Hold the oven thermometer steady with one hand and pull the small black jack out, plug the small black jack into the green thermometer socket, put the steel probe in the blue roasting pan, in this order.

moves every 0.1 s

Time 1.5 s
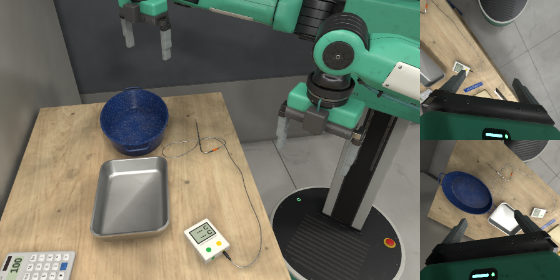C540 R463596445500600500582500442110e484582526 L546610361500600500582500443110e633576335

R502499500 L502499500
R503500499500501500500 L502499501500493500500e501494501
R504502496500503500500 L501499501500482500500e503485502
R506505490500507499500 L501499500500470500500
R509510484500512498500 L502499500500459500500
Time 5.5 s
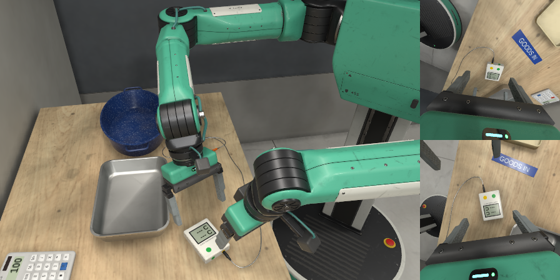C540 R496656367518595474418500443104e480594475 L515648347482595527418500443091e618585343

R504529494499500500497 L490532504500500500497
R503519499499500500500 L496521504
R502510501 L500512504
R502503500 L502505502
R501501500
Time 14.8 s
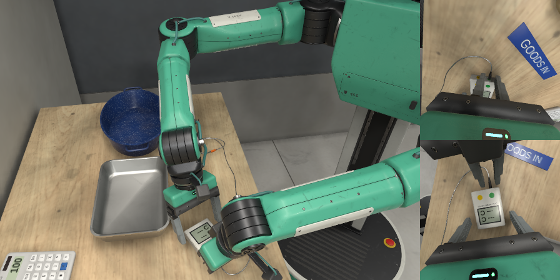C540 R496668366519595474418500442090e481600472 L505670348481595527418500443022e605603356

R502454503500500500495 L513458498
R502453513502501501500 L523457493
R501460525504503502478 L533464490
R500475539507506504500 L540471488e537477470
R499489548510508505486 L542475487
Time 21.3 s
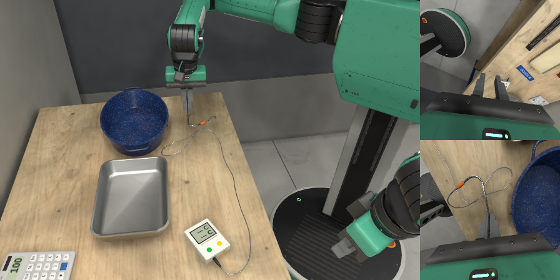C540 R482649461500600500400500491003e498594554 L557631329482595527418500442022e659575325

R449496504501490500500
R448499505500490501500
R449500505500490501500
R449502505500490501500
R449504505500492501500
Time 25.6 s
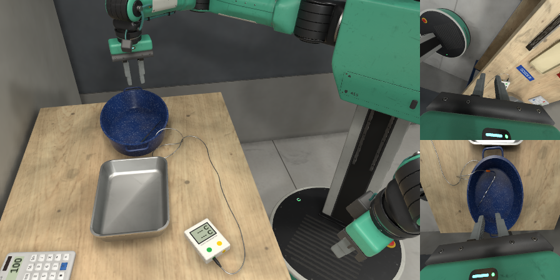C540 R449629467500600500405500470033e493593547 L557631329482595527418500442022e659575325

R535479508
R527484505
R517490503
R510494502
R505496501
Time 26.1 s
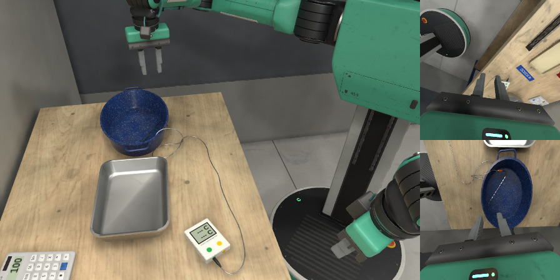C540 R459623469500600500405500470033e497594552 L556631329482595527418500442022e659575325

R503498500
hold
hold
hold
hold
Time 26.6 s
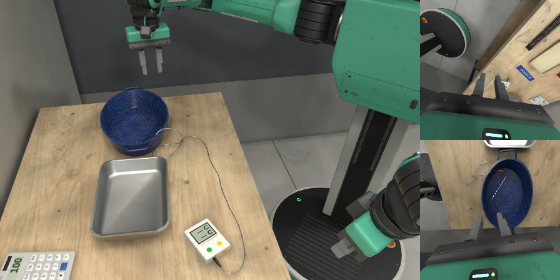C540 R460623469500600500405500470033e497593552 L556631329482595527418500442022e659575325

hold
hold
hold
hold
hold
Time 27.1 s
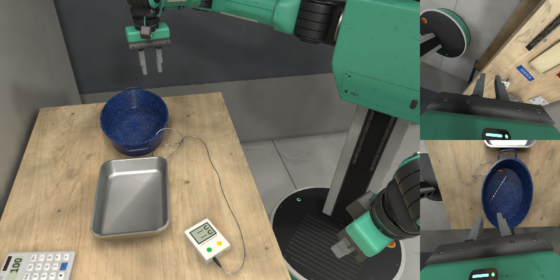C540 R460623469500600500405500470033e497593552 L556631329482595527418500442022e659575325

done
